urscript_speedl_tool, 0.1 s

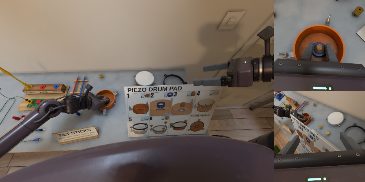R 233 290 251, -68 62 39, 64 24 73, 110. L -201 588 316, 44 72 54, 77 0 -64, 32. Base. Camera 1426, 0 84 54, 100 0 0

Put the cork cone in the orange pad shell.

speedl(in_tool([0.000, 0.000, 0.000, 0.00, 0.00, 0.00]), a=5) # right
rq_move(0) # right
speedl(in_tool([0.000, 0.000, 0.000, 0.00, 0.00, 0.00]), a=5) # left
rq_move(165) # left
set_base([0.000, 0.000, 0.00])
